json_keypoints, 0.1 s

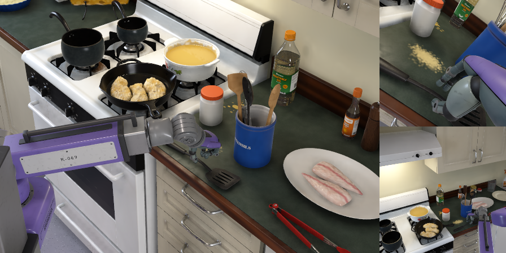R 256 -550 40, 12 10 -99, 75 -66 3, 24, tips 15 28 122, 23 67 123, 6 67 123, -8 31 78, -18 32 70. Camera -1192 -598 1207, 81 5 -59, 7 -100 2
{"arm": {"points": [241.4, -562.4, 158.1, 239.8, -535.9, 39.0, 272.6, -564.9, 40.2], "thumb": [15.1, 28.4, 122.1], "index": [23.4, 67.1, 122.8], "middle": [5.9, 67.1, 122.6], "ring": [-8.3, 31.4, 77.7], "little": [-18.4, 32.1, 70.4]}}

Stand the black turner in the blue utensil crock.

{"arm": {"points": [240.9, -562.0, 152.5, 239.2, -535.5, 33.5, 272.1, -564.5, 34.6], "thumb": [15.3, 28.2, 122.2], "index": [23.4, 66.4, 123.0], "middle": [5.9, 67.0, 122.6], "ring": [-8.3, 31.3, 77.4], "little": [-17.4, 32.6, 70.6]}}
